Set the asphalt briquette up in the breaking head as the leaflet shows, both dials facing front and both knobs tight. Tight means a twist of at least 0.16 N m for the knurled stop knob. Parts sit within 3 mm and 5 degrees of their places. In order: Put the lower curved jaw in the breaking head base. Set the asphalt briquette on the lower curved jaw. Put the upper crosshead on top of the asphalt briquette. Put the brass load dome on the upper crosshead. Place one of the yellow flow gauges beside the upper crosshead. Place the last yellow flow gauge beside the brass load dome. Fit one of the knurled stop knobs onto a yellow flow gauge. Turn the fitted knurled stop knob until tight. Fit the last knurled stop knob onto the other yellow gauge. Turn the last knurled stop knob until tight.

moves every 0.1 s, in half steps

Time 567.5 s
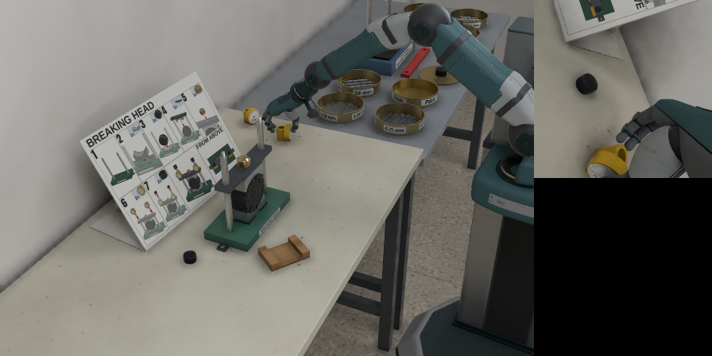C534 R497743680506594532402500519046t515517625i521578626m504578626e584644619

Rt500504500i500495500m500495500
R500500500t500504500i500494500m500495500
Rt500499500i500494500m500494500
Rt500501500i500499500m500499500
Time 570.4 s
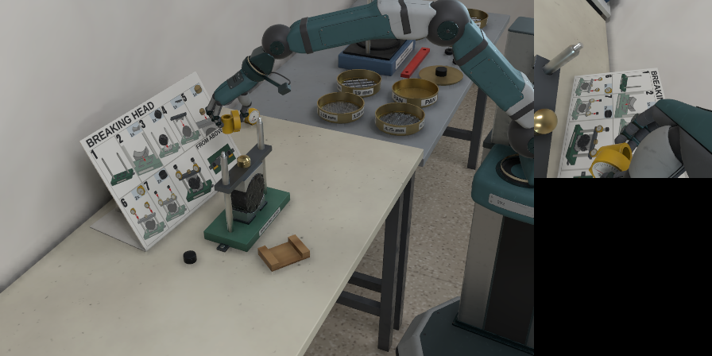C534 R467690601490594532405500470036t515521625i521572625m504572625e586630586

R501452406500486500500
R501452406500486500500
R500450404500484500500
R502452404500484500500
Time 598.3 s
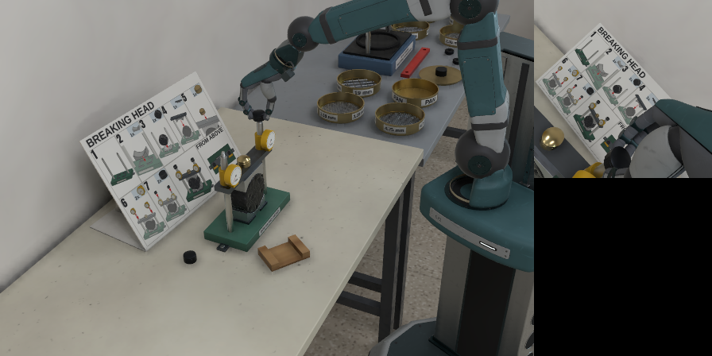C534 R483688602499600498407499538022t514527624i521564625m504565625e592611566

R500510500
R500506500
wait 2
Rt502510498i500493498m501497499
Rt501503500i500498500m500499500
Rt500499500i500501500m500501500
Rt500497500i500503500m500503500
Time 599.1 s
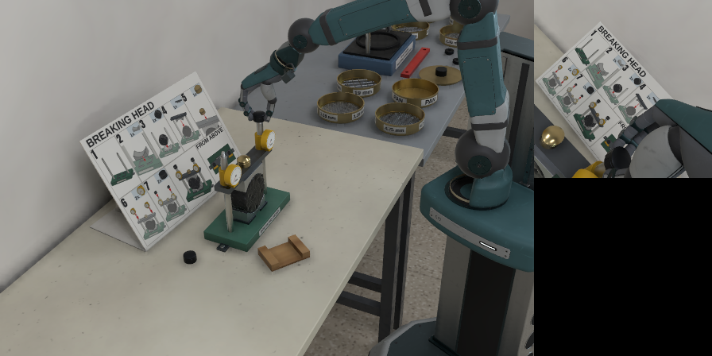C534 R483689602498600498407499538024t514526624i521565626m504565625e592611566

Rt500495500i500505500m500505500
Rt501492500i500510500m500509500
Rt501495500i500508500m500507500
Ri500504500
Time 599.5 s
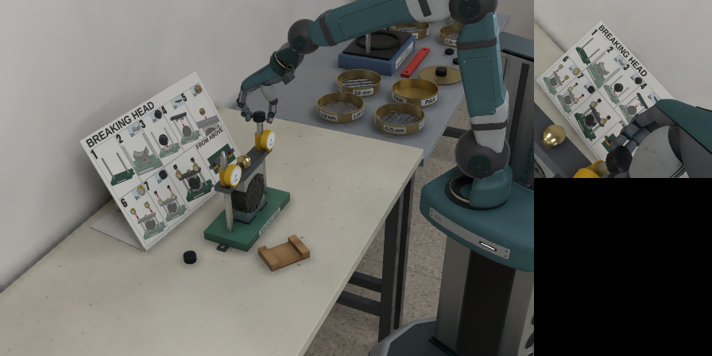C534 R484690602499600498407499538039t514519624i521574626m504574625e592611566

hold
hold
hold
R498500501498500494500
R497502503495498487500
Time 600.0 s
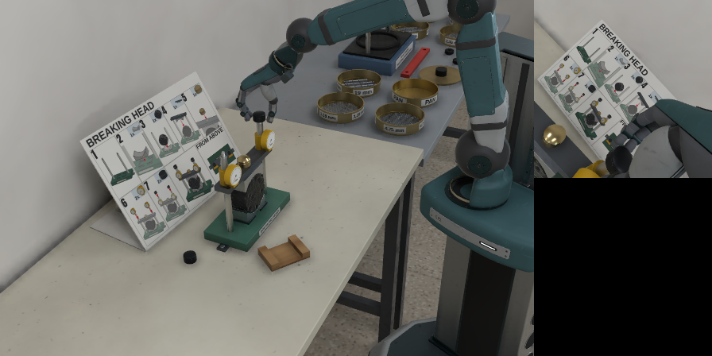C534 R483689602502600497407503538041t515519624i521574626m504575625e591612567

R493504505495498479500
R491504505494496477500
R493506505495496480500
R494504502497498486500
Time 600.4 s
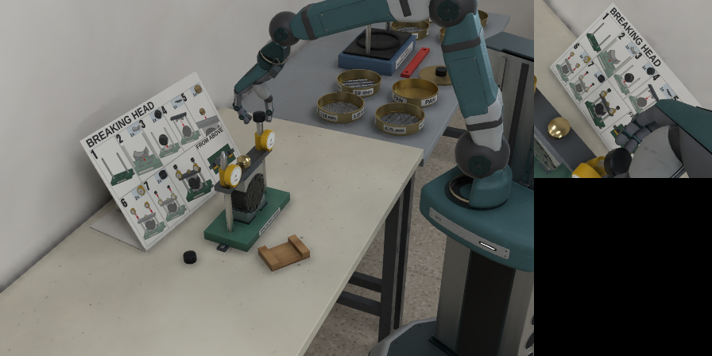C534 R482691603517598493408518535041t515519624i521574626m504575625e583614570

R483500493497496492500
R467500486499494498500
R462502488
R463500498500498500500t502506500
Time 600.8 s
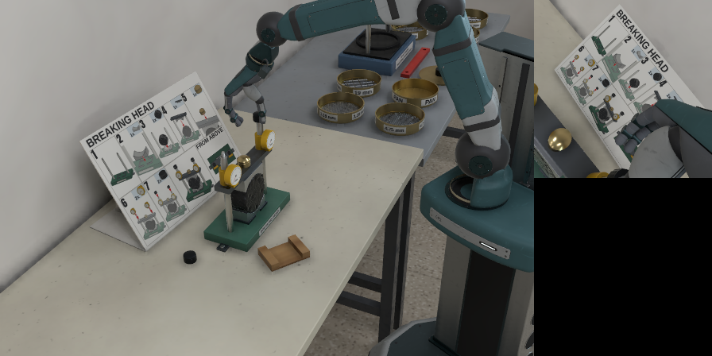C534 R477691601519598493408521532047t516513625i521574626m504575625e577616571

R469500515500500500500t500509500
R478500527500504500500t498510500
R493500534500506500500t495509499
R508502535501506502500t491506499
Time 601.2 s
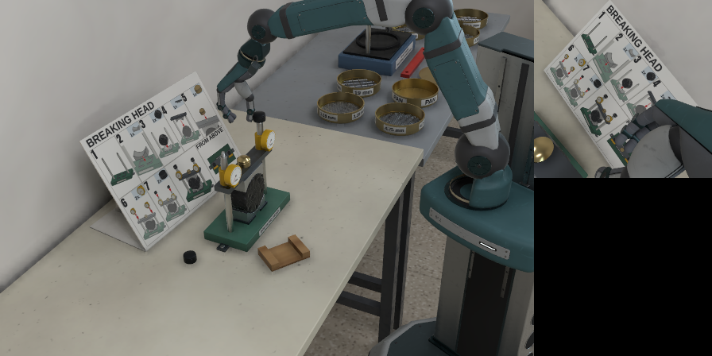C534 R473690607520598492409521535034t521525624i521574626m504575625e572618573

R522502526501504502500t490501500
R533502514500504500500t492496500
R535502498t494492501
R531502485t498489501
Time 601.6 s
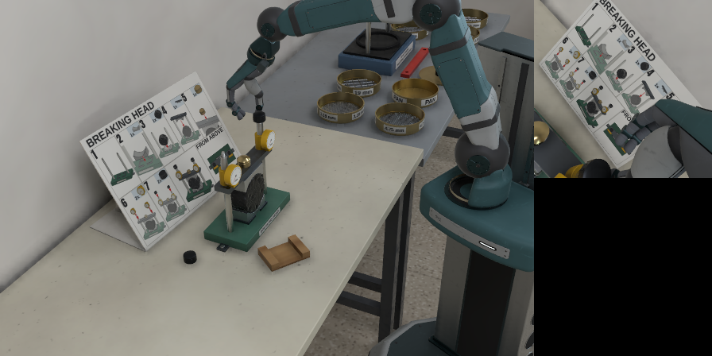C534 R478691609519598492410521537031t510529623i521574626m504575625e576616573

R522500473501496502500t501488501
R509500465500494500500t505489501
R492500467500492500500t508493501
R479500471500492500500t510498501
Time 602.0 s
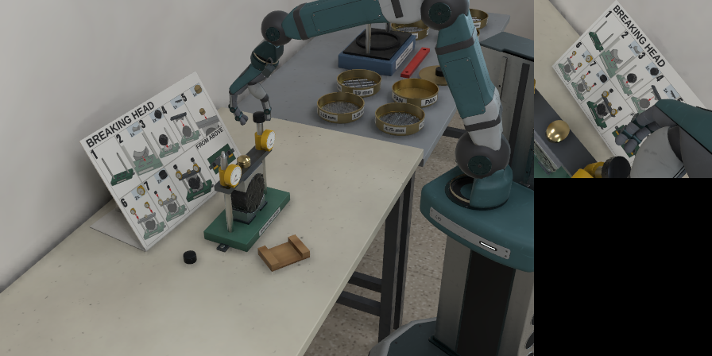C534 R480691602519598493408521533048t510512624i521574626m504575625e579615571

R471500485t509502501
R468500499t507506500
R471500514t503507500
R480502526500504500500t500508500
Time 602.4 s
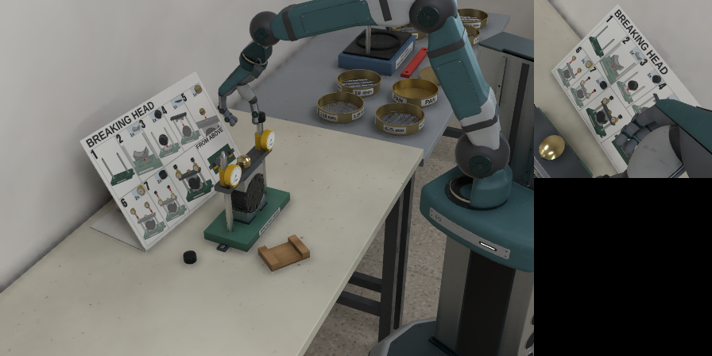C534 R473691603520598493408521532045t522515625i521574626m504575625e574617572

R494502532500506500500t497507500
R508500533501506502500t494506500
R522502526501506502500t492501500
R535502515500504500500t490497500
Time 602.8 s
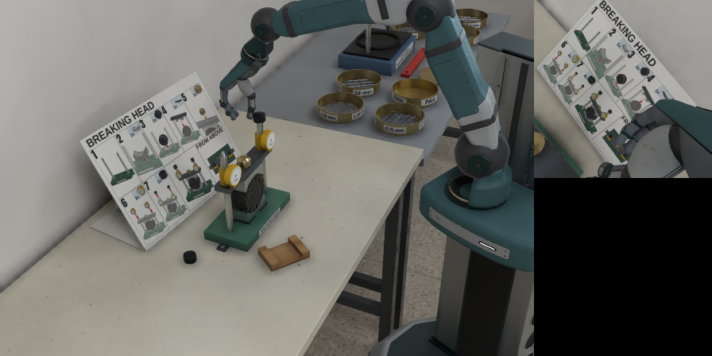C534 R475691609519598492409520537029t521530623i521574626m504575625e573617574

R537504497t489492500
R534504484t492486501
R523502470500496500500t498484502
R511500464500494500500t502486502
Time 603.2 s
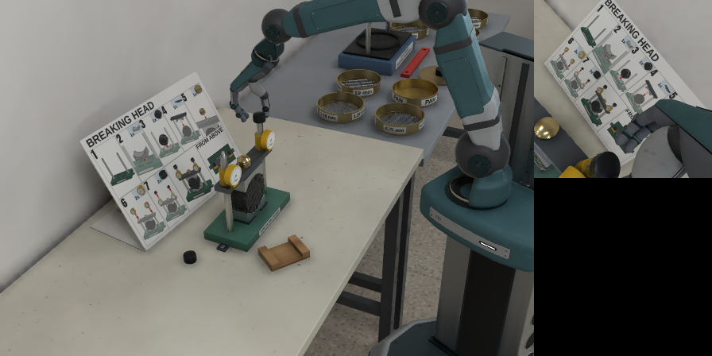C534 R481691606519598492409521536042t506518624i521574626m504575625e579615572

R494500464500492500500t507491501
R481500471500492500500t508497501
R472502487t507501500
R468502501500498500500t505505500
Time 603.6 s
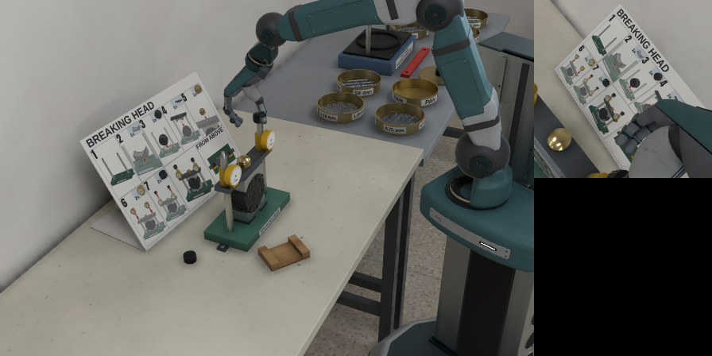C534 R476691601520598493407521532051t515509625i521574626m504575625e577616571

R471500514500500500500t503508500
R479500524500504500500t501511499
R492500532501506502500t497512499
R508500535501506502500t493510499
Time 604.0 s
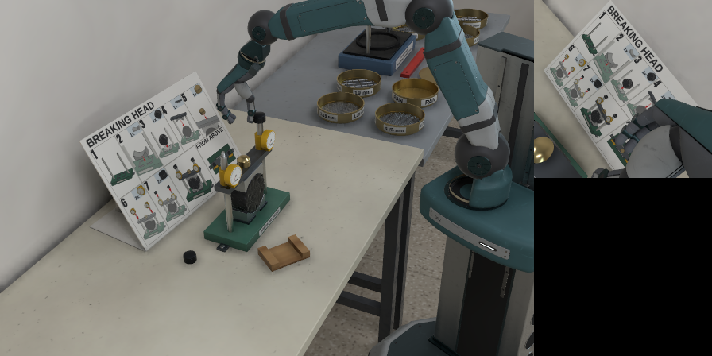C534 R473691606519598493408520535037t525522623i521574626m504575625e573618573

R523502528500506500500
R533504514500504500500t489498501
R537504497t490492501
R534504484t493488502
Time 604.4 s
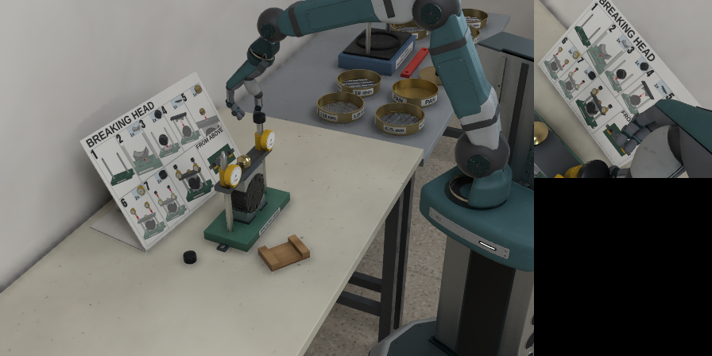C534 R478691610519598492410520537029t512531622i521574626m504575625e576616573

R523502470500496500500t498486502
R511502464500494500500t503487502
R494500464500492500500t507491501
R479500471500492500500t509497501
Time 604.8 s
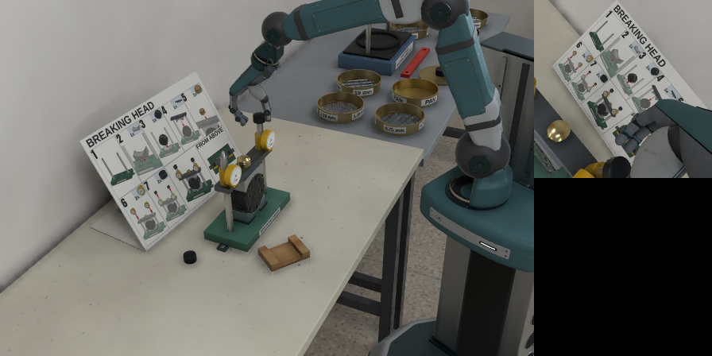C534 R480691602519598493408520533048t510512624i521574626m504575625e579615571

R470500487t508501500
R468500501t506505500
R473500514t504508500
R480500526500504500500t501510500
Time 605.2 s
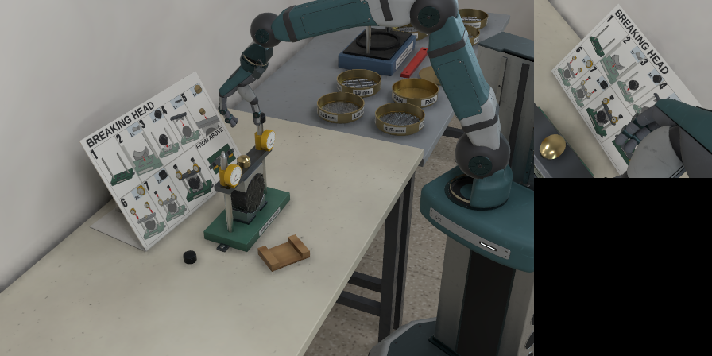C534 R474691603519598493408520532048t522512625i521574626m504575625e574617572

R493500534500506500500t497511500
R506502536500506500500t494509499
R523504528500506500500t489505499
R531504516500504500500t489499500
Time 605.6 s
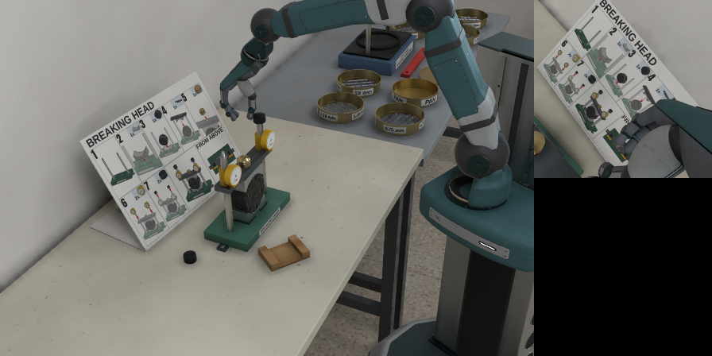C534 R475691609519598492410521537030t519530623i521574626m504575625e573618574

R525504504t489493501
R513502500t493489502
Rt497488501
Rt500490501
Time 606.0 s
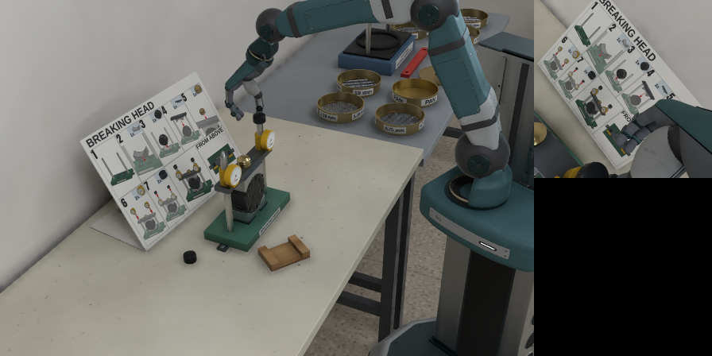C534 R477692610519598492410521537038t510521624i521574626m504575625e575617574

R504500499t502492501
R514500491t503494501
R524500483t505495501
R520500474500496500500t506496500
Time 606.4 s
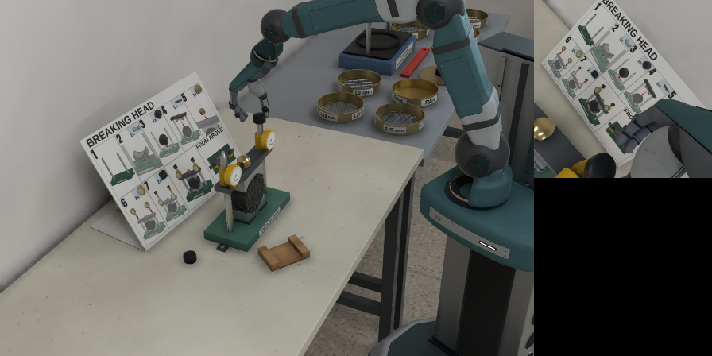C534 R480692608519598492409521537044t510516625i521574626m504575625e578616573

R508500468500494500500t507498500
R491500467500494500500t507501500
R480500473500494500500t505504500
R471500485500496500500t504505500
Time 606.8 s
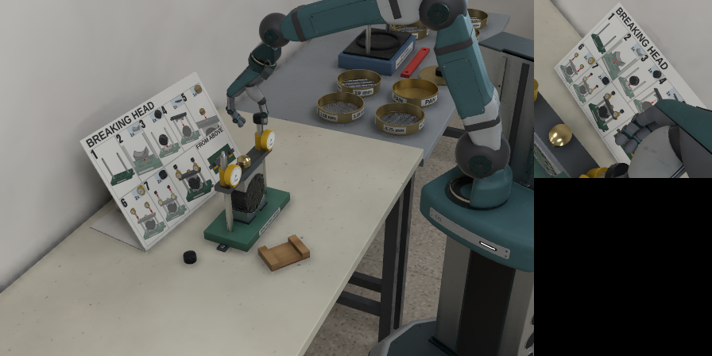C534 R478692601519598493407520532046t517514625i521574626m504575625e578615571

R468502499500498500500t502506500
R471502514500500500500t500506500
R480500526500504500500t498506499
R494500532500506500500t496505499
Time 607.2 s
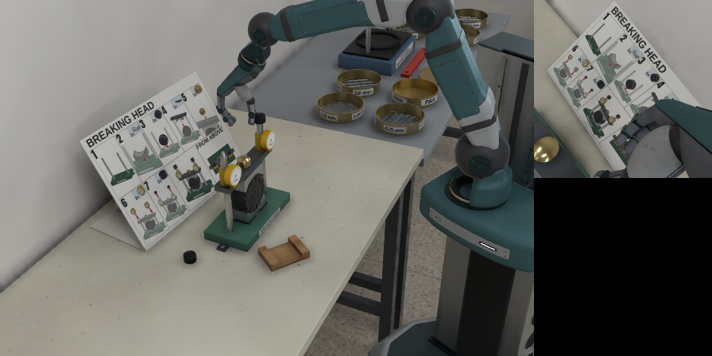C534 R473692605519598493408521534039t522521624i521574626m504575625e573618573

R509500533500506500500t493503499
R524502525500506500500t491500500
R533502516500504500500t490495501
R538502499t492491502
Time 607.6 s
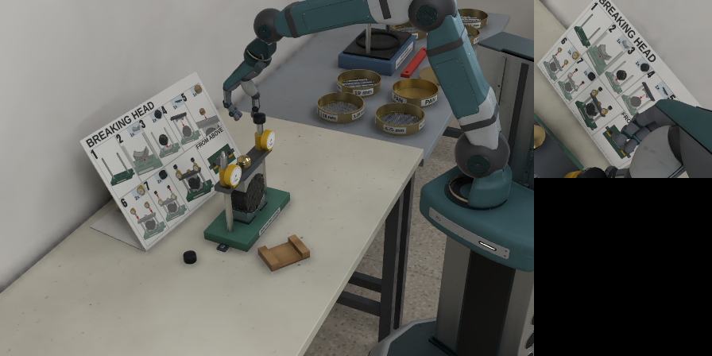C534 R477692610519598492410521537031t512528623i521574626m504575625e574617574

R534502484t496488502
R523502470500496500500t500488501
R511502464500494500500t504490501
R494500464500492500500t507494501
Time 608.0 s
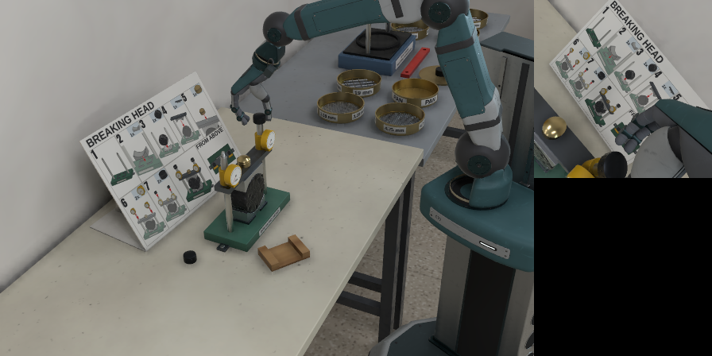C534 R481692604519598493408520534045t509514624i521574626m504575625e579615571

R482500468500492500500t508499501
R483500470503488501500t506502500
R494498470504484501500t504504500
R505496479509478501500t501504500
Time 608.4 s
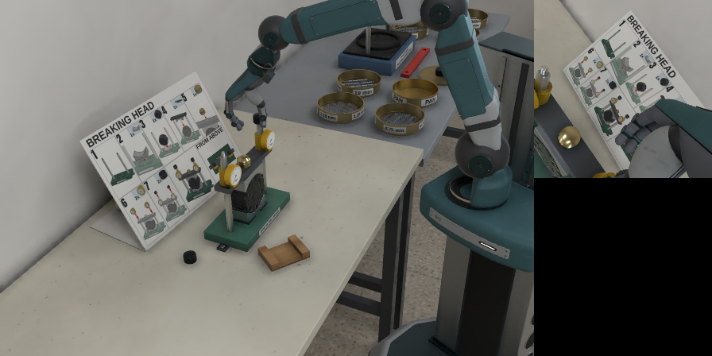C534 R478692598519598498405519525044t516516625i521574626m504575625e579615570

R511498488514472504500t499504500
R513498493517470505500
R513498495517470507500
R514498497520470508500
